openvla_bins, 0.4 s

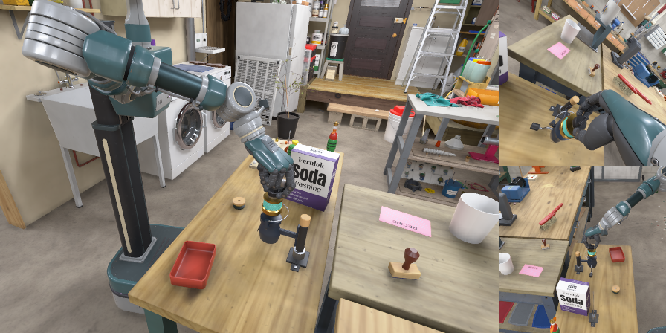R 57 55 657, -4 87 49, 85 29 -43, 21, tips 16 29 124, 25 65 125, 7 65 125, -10 41 57, -22 41 51. Camera 558, 5 -87 -49

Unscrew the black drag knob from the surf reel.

128 128 128 129 125 127 55 125 95 144 131 145 134 129 145 136 128 128 128 128 128 128
